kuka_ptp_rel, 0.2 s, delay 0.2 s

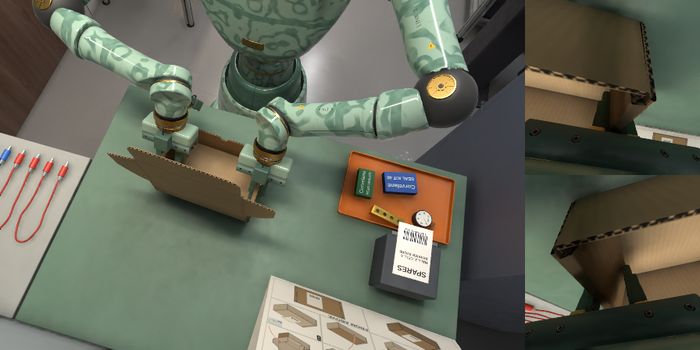R joints 71 27 -86 107 69 -102 113, 510 -79 817, 45 0 -89, 1 100 1, 31. L joints 100 30 -124 113 59 -73 125, 513 137 811, 52 0 -85, 0 100 0, 9. Torso joints 280. Base. Camera 741 188 1591, -34 -6 -94, -33 94 6

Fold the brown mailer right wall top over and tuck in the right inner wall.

R: PTP_REL {A1 -0.05, A2 1.09, A3 0.19, A4 0.79, A5 -0.30, A6 0.61, A7 -0.67}
R: GRIP(16.1)
L: PTP_REL {A1 0.03, A2 -0.03, A3 0.01, A4 0.08, A5 0.03, A6 -0.12, A7 0.10}
L: GRIP(4.2)
